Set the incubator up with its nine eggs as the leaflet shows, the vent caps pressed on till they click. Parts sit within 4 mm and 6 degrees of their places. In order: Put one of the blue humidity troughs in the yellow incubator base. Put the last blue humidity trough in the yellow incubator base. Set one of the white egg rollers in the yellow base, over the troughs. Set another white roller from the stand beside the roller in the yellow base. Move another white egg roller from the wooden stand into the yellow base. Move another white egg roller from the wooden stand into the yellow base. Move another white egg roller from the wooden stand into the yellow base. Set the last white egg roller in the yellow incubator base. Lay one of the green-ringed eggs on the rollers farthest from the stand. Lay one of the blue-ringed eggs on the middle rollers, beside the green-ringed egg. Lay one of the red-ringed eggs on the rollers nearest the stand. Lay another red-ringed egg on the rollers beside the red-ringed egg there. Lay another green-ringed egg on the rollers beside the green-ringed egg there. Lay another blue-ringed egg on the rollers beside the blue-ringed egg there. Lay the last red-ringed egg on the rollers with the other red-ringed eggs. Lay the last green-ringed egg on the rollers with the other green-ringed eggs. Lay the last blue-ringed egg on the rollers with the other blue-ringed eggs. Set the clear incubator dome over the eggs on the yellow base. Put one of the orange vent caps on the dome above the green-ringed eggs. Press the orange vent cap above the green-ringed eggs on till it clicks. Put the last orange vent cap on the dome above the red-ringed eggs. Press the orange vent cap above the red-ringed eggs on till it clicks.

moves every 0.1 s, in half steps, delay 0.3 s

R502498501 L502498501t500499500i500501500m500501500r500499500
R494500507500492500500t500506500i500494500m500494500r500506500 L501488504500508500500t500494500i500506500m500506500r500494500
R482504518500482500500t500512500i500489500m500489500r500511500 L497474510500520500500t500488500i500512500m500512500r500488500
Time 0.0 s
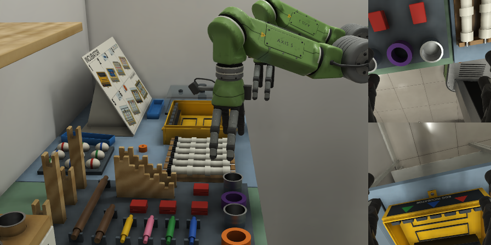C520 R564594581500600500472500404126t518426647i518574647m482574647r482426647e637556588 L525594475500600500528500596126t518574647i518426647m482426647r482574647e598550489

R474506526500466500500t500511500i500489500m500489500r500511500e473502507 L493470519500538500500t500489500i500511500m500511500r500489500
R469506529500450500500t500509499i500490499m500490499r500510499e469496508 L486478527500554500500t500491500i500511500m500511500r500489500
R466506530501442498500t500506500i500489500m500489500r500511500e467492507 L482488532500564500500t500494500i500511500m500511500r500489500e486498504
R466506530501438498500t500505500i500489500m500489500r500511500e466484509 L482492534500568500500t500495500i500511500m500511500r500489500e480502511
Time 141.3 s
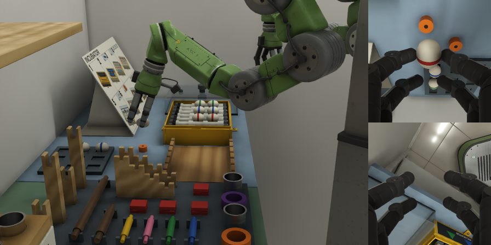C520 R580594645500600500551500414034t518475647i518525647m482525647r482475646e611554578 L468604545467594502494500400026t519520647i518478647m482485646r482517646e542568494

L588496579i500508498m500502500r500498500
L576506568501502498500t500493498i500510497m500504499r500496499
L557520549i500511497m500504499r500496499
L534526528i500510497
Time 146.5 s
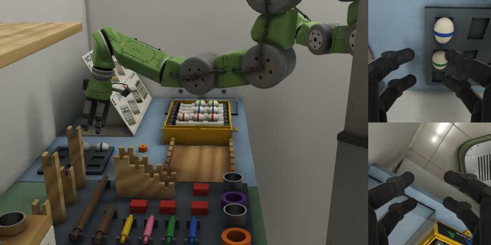C520 R580594645500600500551500414034t518475647i518525647m482525647r482475646e611553578 L429611546478598501495500400035t519525646i518474647m482475646r482525646e513562508

hold
hold
hold
L502500501
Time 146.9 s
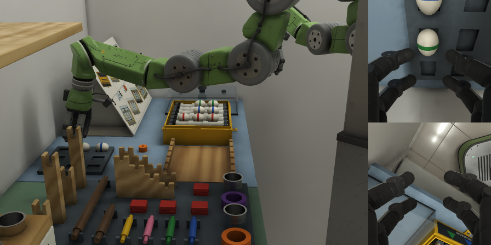C520 R580594645500600500551500414034t518475647i518525647m482525647r482475646e611553578 L419616542478598501495500400035t519525646i518474647m482475646r482525646e503560508

hold
hold
L502500501
hold
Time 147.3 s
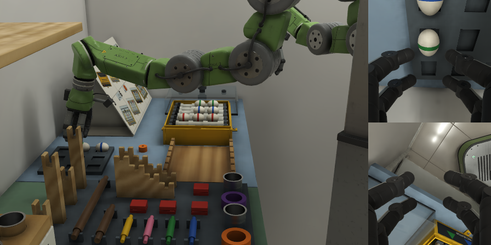C520 R580594645500600500551500414034t518475647i518525647m482525647r482475646e611553578 L420616542478597501495500400035t519525646i518474647m482475646r482525646e504561508

hold
hold
L502514501500498500500
L499528502
L500532500
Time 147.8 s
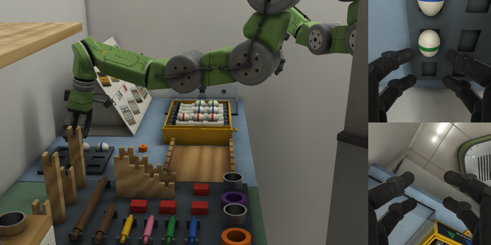C520 R580594645500600500551500414034t518475647i518525647m482525647r482475646e611553578 L420616542478597501495500400035t519525646i518474647m482475646r482525646e504561508

L502524501
L504514499
L502504499
hold
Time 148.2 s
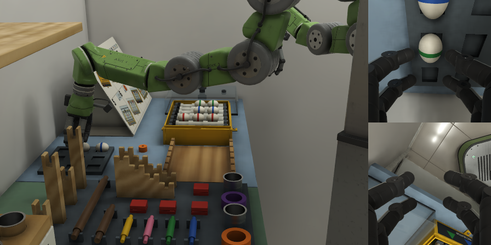C520 R580594645500600500551500414034t518475647i518525647m482525647r482475646e611553578 L419621542478597501496500400035t519525646i518474647m482475646r482525646e503562509

L502498499
Lt500498500i500503500m500502500r500498500
Lt500495500i500505500m500504500r500495500
Li500505500
Lt500495500i500505500m500504500r500495500
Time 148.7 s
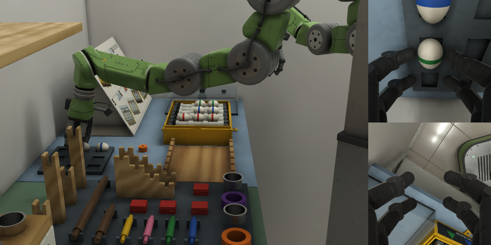C520 R580594645500600500551500414034t518475647i518525647m482525647r482475646e611553578 L419623542478597501496500400035t519525646i518474647m482475646r482525646e503563509

Lt500498499i500503499m500502499r500498499
Lt500495498i500508497m500506498r500494498
Lt500492496i500513495m500510496r500490496
Lt500491497m500510497r500490497
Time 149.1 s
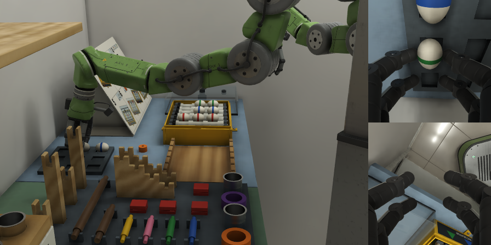C520 R580594645500600500551500414034t518475647i518525647m482525647r482475646e611553578 L419623542478597501496500400027t519521647i518478647m482480646r482520646e504563509

L502494499t500490497i500513496m500507498r500492498
L506476502r500496499
L515454506
L541440524i500514496
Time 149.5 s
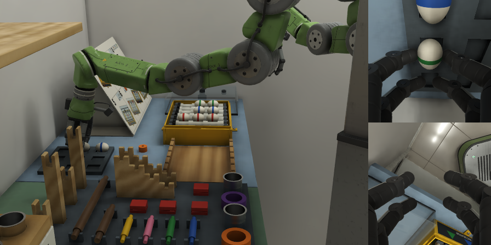C520 R580594645500600500551500414034t518475647i518525647m482525647r482475646e611553578 L419623542478597501496500400025t519520646i518479646m482489643r482510643e504563509

L571434543
L588436554
L591440559501502498500
L592448564
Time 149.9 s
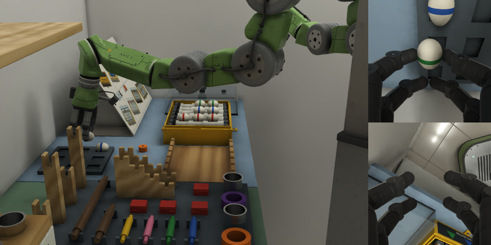C520 R580594645501600500551500414034t518475647i518525647m482525647r482475646e611553578 L425614546477597501496500400025t519520646i518479646m482491642r482508642e506561509

L591452568
L589458573499502498500
L588464579
L589476582500502500500
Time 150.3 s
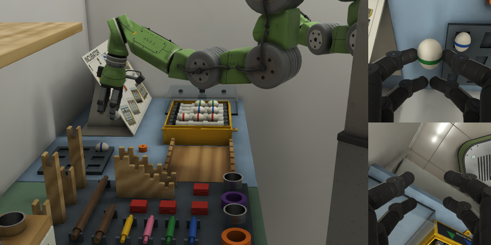C520 R580594645500600500551500414034t518475647i518525647m482525647r482475646e611553578 L444602558477597502495501400025t519520646i518479646m482491642r482508642e517559511

L588486584e526492534
L588500584501502498500e526496534
L588512584501502498500e525496536
L588524577e526498534
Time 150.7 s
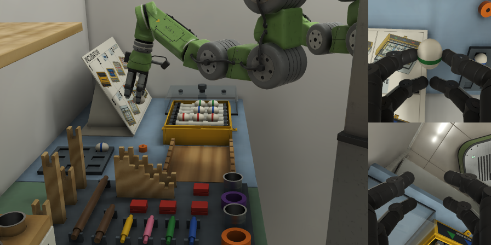C520 R580594646500600500551500414034t518475647i518525647m482525647r482475646e611553578 L462595575477597502493500400025t519520646i518479646m482491642r482508642e524555516

L589530575e525502536
L587536573e524504538
L584536570e524502540
L567530557e519500535
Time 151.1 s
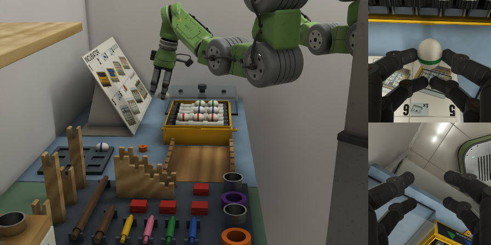C520 R580594646500600500551500414034t518475647i518525647m482525647r482475646e611553578 L481599592477597501493500400025t519520646i518479646m482491642r482508642e530555524

L549520541502502499500e514500525
L526510520
hold
hold
